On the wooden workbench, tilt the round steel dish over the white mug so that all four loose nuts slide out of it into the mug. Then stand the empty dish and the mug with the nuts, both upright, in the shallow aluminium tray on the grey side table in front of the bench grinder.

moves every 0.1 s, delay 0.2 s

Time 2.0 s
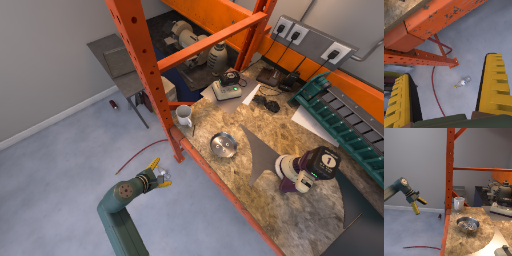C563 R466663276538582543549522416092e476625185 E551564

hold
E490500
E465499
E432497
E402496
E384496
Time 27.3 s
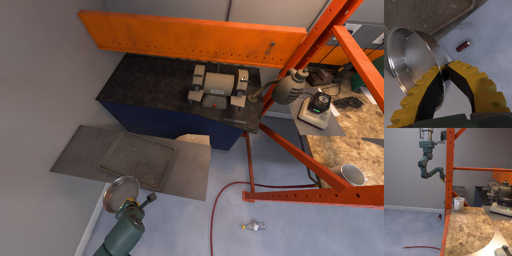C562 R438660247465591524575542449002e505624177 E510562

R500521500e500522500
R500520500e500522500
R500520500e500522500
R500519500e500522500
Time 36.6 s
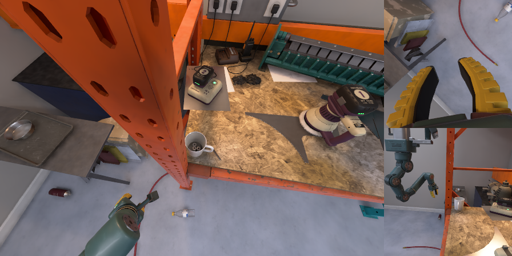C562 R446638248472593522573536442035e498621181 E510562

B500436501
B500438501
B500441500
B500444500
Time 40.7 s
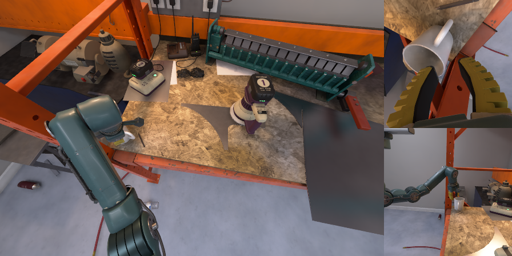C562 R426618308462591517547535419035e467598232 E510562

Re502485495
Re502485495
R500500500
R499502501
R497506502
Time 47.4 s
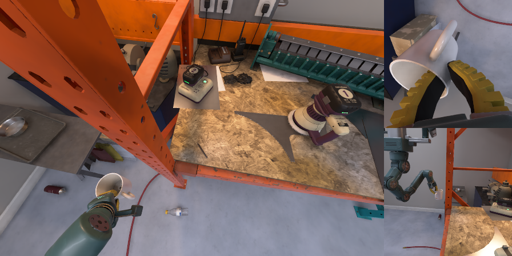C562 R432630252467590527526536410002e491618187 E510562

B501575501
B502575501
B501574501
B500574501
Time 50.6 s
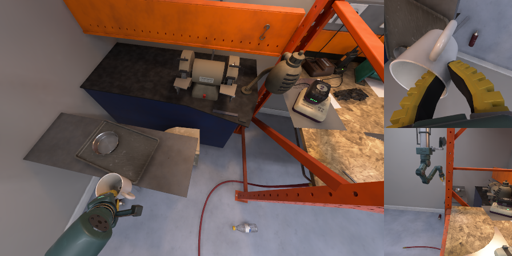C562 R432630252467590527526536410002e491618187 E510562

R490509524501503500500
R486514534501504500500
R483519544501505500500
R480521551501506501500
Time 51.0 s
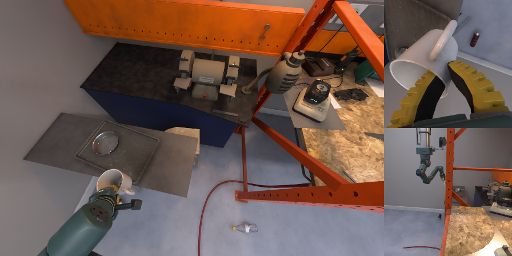C562 R430632257468591527524536410002e488618190 E510562

R478523554501506501500
R478523554501506500500
R480524550502506500500
R483527544502505501500
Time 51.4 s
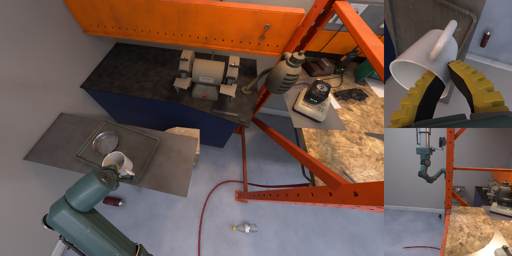C562 R422642278470591529517535408002e476617202 E510562

R488533531501503501500
R492536520501502500500
R495538511
R497537507
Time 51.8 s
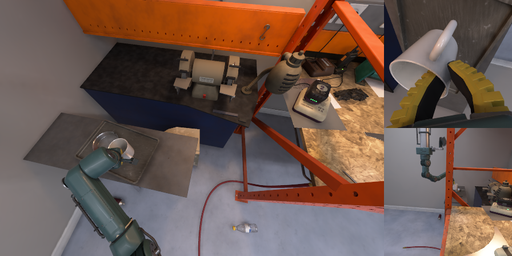C562 R415655296472591531511535407002e467615214 E510562

R498530504
R499522501
R499516500
R500512500
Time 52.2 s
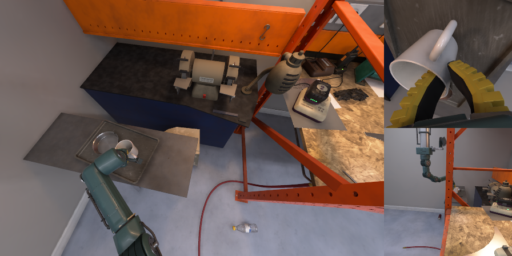C562 R413670300472591532510536407002e466617217 E510562

R500505500
R500501500
hold
hold
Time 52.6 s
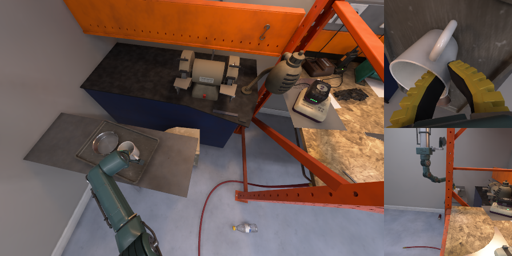C562 R413676300472591532510536407002e466618217 E510562

R500499500
hold
hold
hold
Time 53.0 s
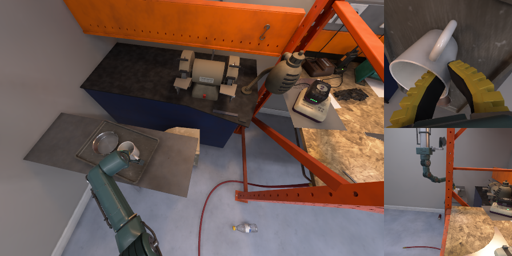C562 R413675300472591532510536407002e466618217 E510562

R500500500500500500522
hold
hold
hold
R500499500
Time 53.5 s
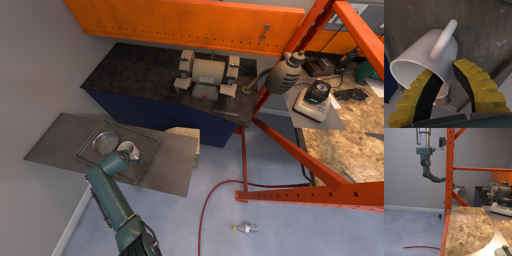C562 R413675300472591532510536407024e466618217 E510562

R501495499
R503488496
R506477493
R509470489500500500531
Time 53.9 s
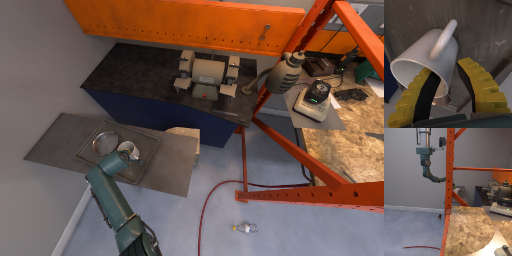C562 R413674300472591532510536407029e466618216 E510562

R513469483
R518471475
R524473467
R526475464
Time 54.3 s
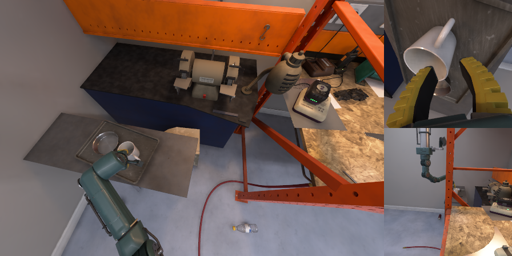C562 R417663295472590532510536407044e470618212 E510562

R524479467
R519483474
R513489483
R507494490
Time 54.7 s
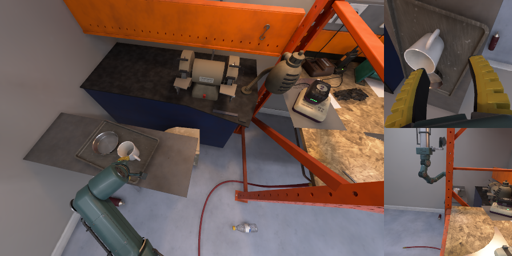C562 R428651280472590533510537407061e481620198 E510562

hold
hold
hold
hold
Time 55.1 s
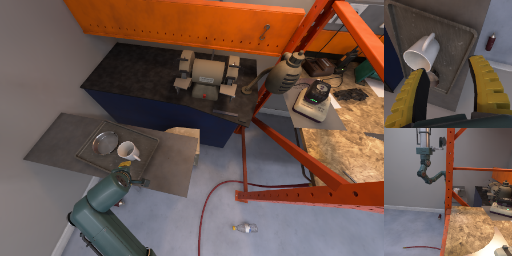C562 R431649276472590532510536407061e483620196 E510562

hold
hold
hold
hold
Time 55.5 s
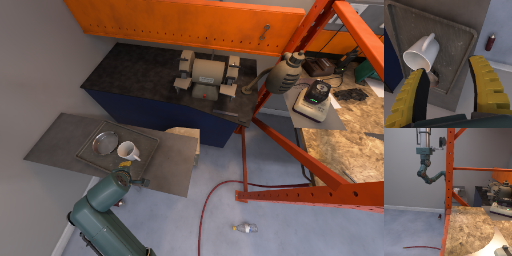C562 R431649276472591532510536407061e483620196 E510562

hold
hold
hold
hold
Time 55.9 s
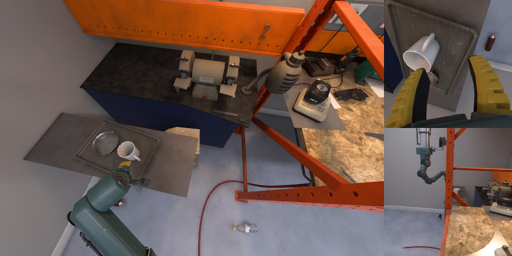C562 R431649276472591532510536407061e483620196 E510562

done
